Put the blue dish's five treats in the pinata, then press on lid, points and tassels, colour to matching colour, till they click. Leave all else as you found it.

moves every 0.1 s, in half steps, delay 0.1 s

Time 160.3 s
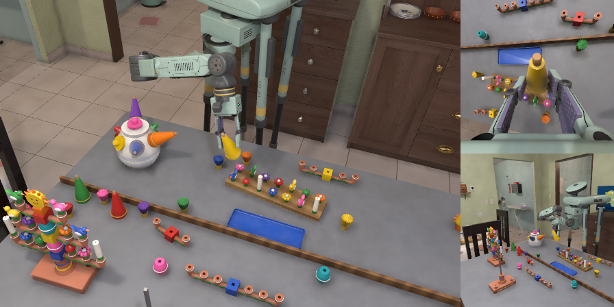C541 R505707505512590458408527530039e426684577

B516454500
B516454500
B515456500
B515456500
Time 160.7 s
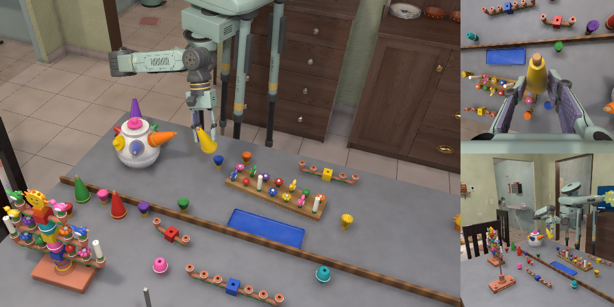C541 R485707512513590458409527530039e407684584

B515457500
B515458500
B514459500
B513461500
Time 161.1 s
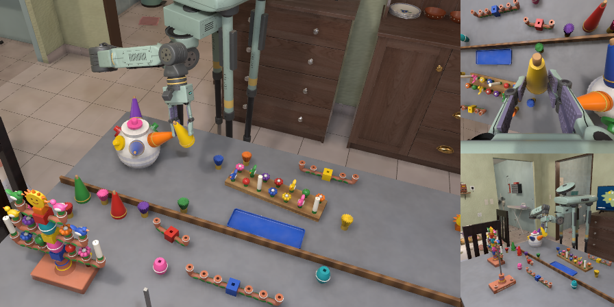C541 R466707519513590458408527530039e388684591

B513463500
B512465500
B512467500
B511470500
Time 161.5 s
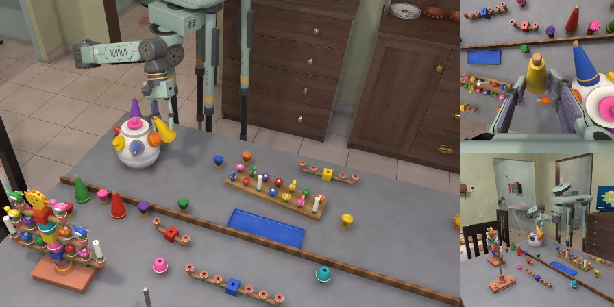C541 R450707525513590458408527530039e372684597

B509472500
B508475500
B507478500
B507481500
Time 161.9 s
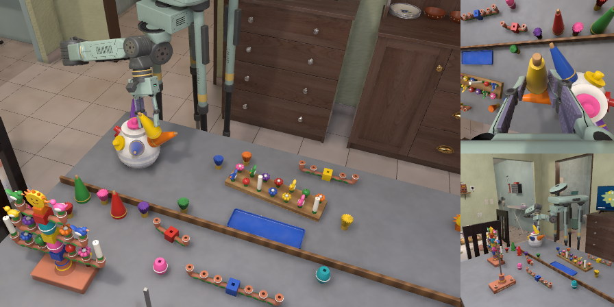C541 R438707529513590458408527530039e360684601

B506485500
B504488500
B503491500
B502495500
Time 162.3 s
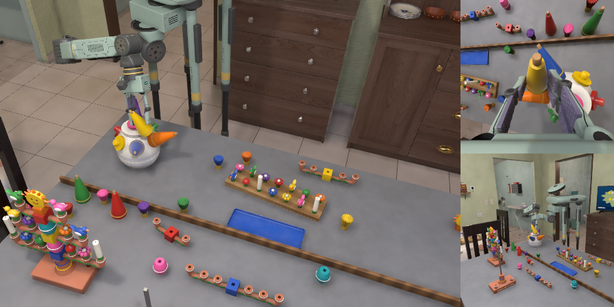C541 R431707532513590458409527530039e353684604

hold
hold
hold
hold
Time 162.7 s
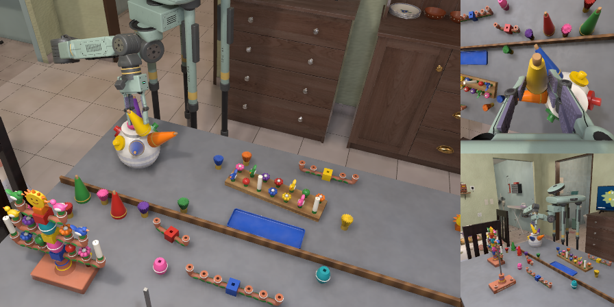C541 R430707532513590458408527530039e352684604

hold
hold
R483504495507504498500
R459508490516510498500
R431514484527518496500
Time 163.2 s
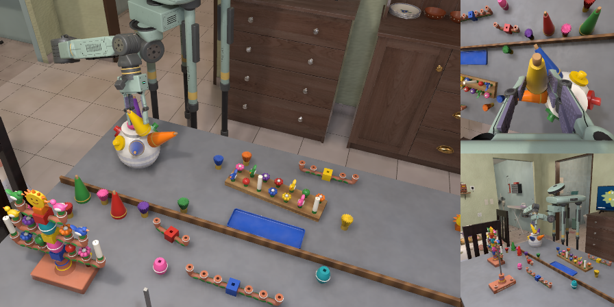C541 R429707532512591460409526532039e351684604

R410520477536524495500
R394528473545528494500
R387534475550532494500e515482489
R398540481553534491500e520478487
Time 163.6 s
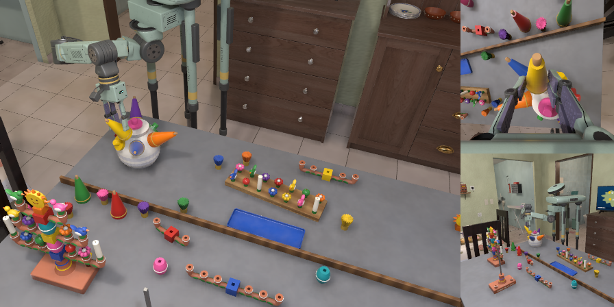C541 R411712527512598483417519552039e351685604

R420544490550532488500e526486478
R458546503539526488500e517498483
R490542513525518491500e504502495
R510532519513510494500e494504504
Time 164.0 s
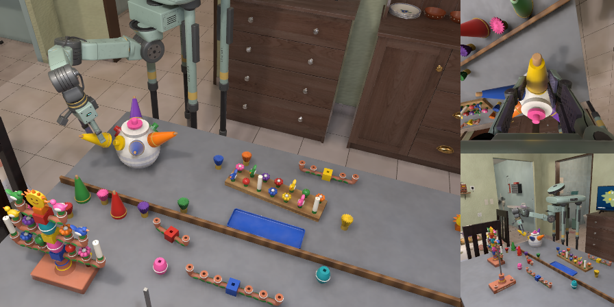C541 R394721525521597515432503573039e356682600

R515522517
R511512511
hold
hold
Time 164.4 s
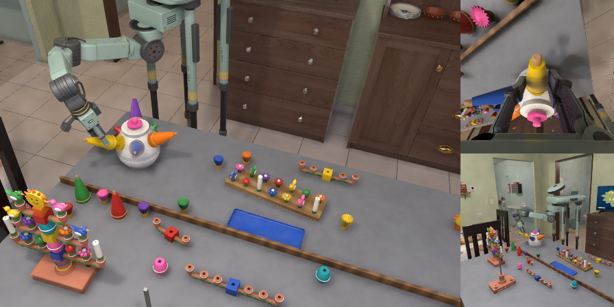C541 R396726528524595520436500576040e354683601

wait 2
R502502501
R505504504
R507506505
R507506505
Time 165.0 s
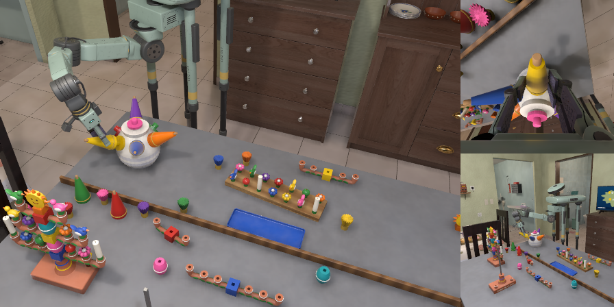C541 R396727529524595520435500576040e354684602

R506506507
R506506507
R505504504
R506504502
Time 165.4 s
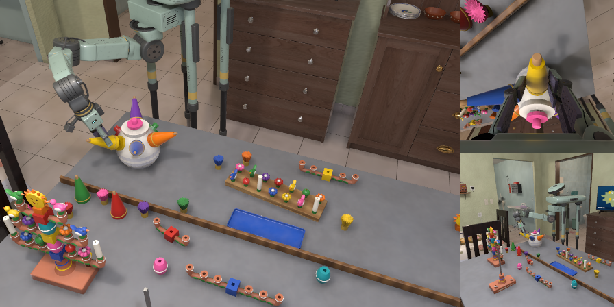C541 R398728530524595519436500576040e353684602

R505504504
R507504505
R507504505
R509506506
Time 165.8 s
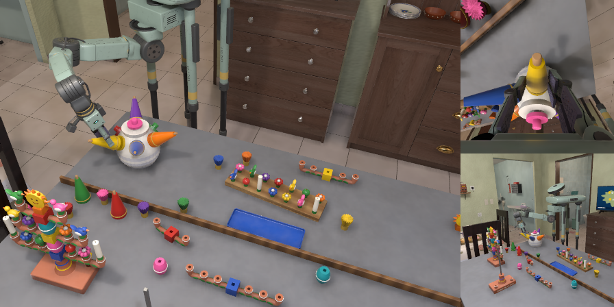C541 R399729531524595520435500576040e353684603

R506506507
R506504507
R505504504
R507506505503500499500
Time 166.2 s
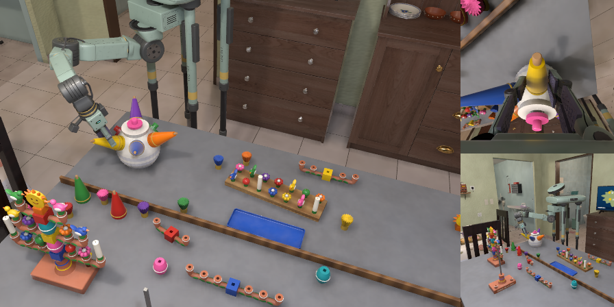C541 R400730532524595519436501577040e352685603

R509506506
R510508508
R500500500500500500500
R501500498503500499500
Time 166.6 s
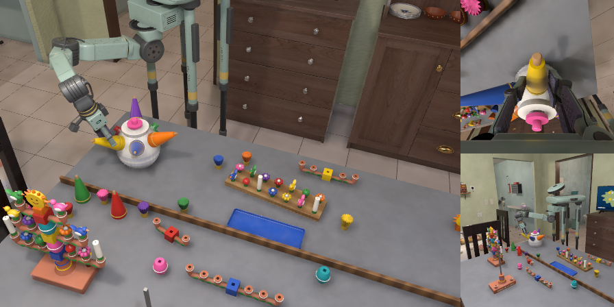C541 R400730532523595519436501577040e352684603

hold
hold
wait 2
R499500497
R499498497
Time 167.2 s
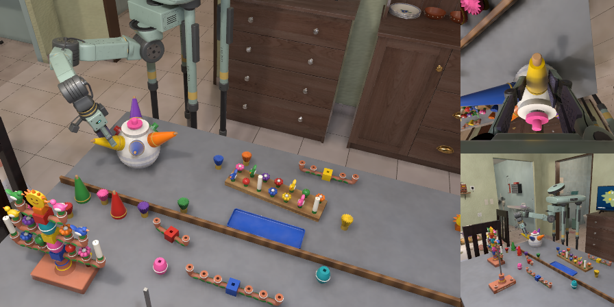C541 R400730532524595520435500576040e352685603

R497498497
hold
hold
R500500500500500500500
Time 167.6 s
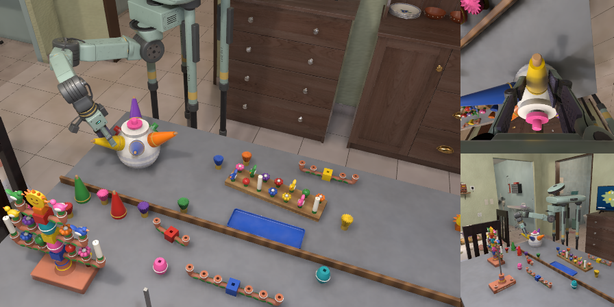C541 R400730532524595520435501576040e352685603

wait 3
R498500499500500500513
hold
R498498499500502500500
hold
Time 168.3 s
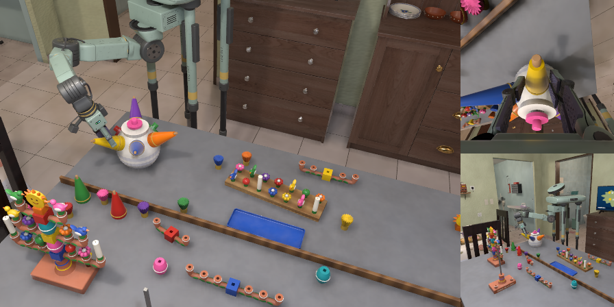C541 R400730532524595520435501576049e352685603

hold
hold
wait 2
R495480496500500500505
R488456491501500503500
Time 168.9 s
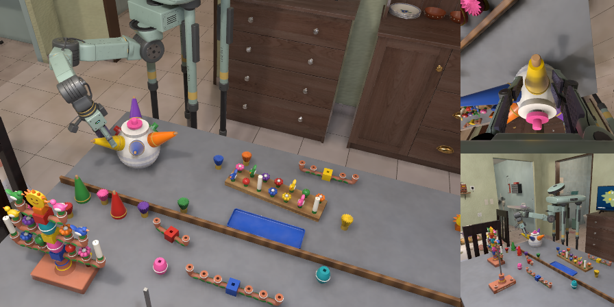C541 R400729532524595520436500577053e352685603

R483432483502502507500
R484422474500504515505
R498446450499516540500
R518484427496528565500
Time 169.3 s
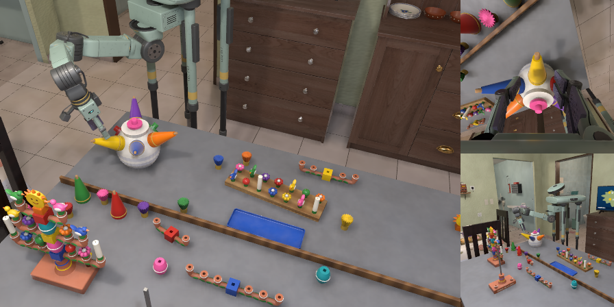C541 R396715527516597520439494579063e358677600

R532522409488534575500
R532550403478536577500
R520576407464536576500
R501588421455532570500
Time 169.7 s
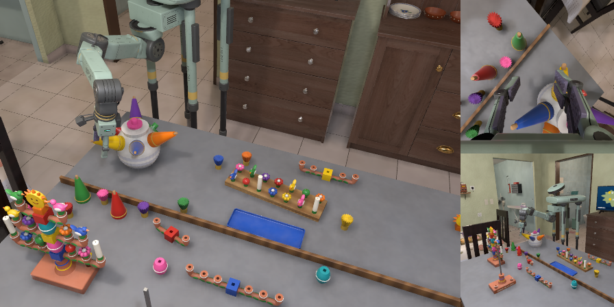C541 R403721508468594512469478593063e384671585

R479588444457524554500
R468580466466514538500
R466560482479506522500
R475542492490502509500
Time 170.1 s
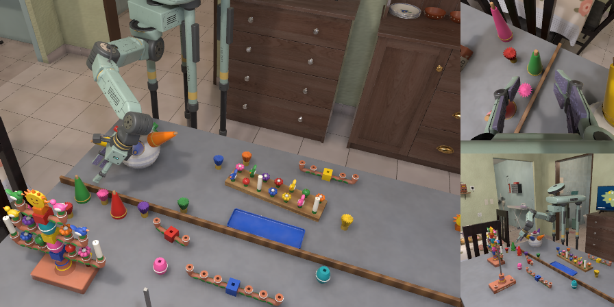C541 R398738498437578496489497599063e394677579

R486520499
hold
hold
hold
hold
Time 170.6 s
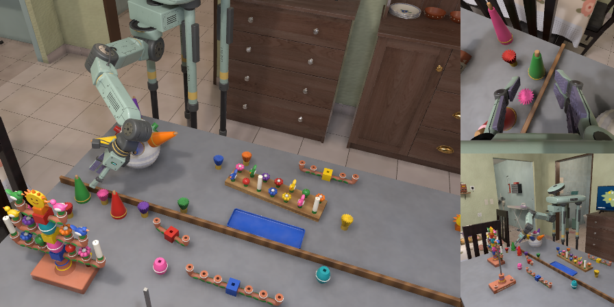C541 R395742497436576494490499599063e392679579

R486518499
R471536497498498499500
R457552496
R453558494498500499491
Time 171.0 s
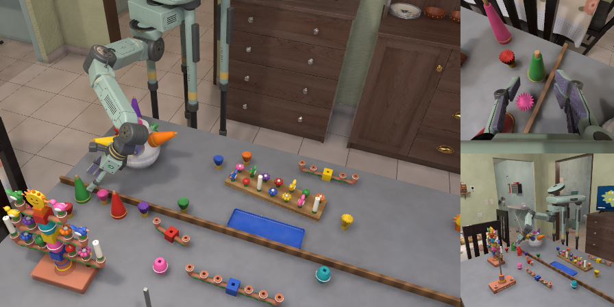C541 R391747497436577493489500599063e390681579

R459550495
R471534497
R484518498
R488520497500498500481
